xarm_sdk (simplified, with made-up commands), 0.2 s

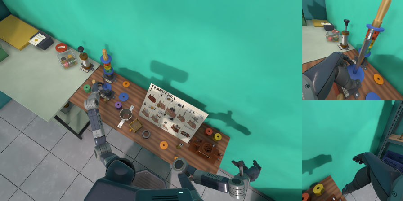R 476 -335 258, 58 14 -80, 46 -87 19, 96, tips 15 -10 124, 21 103 125, 4 105 125, -12 105 122, -28 103 103. L 502 656 118, 70 -21 -69, -29 -96 0, 36, tips 15 -12 125, 15 -82 126, 6 -45 63, -10 -42 56, -22 -42 51. Base. Camera 78 141 1245, 41 14 -90, 50 -86 9
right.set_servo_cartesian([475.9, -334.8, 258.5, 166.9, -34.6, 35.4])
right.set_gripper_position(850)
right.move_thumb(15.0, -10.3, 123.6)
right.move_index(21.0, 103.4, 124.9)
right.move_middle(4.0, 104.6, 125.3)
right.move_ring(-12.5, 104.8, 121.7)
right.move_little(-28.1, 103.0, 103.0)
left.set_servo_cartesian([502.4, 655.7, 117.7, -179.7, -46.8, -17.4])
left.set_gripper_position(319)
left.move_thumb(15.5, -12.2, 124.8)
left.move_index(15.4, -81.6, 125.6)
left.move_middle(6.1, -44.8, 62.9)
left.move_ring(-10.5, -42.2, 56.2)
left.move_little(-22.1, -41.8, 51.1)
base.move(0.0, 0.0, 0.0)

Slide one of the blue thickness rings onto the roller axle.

right.set_servo_cartesian([496.5, -321.1, 234.7, 169.0, -38.2, 42.6])
right.set_gripper_position(722)
right.move_thumb(15.0, -3.3, 124.6)
right.move_index(21.0, 96.4, 125.9)
right.move_middle(4.0, 92.6, 125.3)
right.move_ring(-12.5, 92.8, 121.7)
right.move_little(-28.1, 95.3, 107.2)
left.set_servo_cartesian([502.3, 655.7, 117.8, -179.6, -46.7, -17.4])
left.set_gripper_position(420)
left.move_thumb(15.5, 0.8, 124.8)
left.move_index(15.4, -94.6, 125.6)
left.move_middle(6.1, -43.9, 71.9)
left.move_ring(-9.5, -40.2, 63.2)
left.move_little(-21.1, -38.8, 56.1)
base.move(-0.1, 0.2, 0.0)
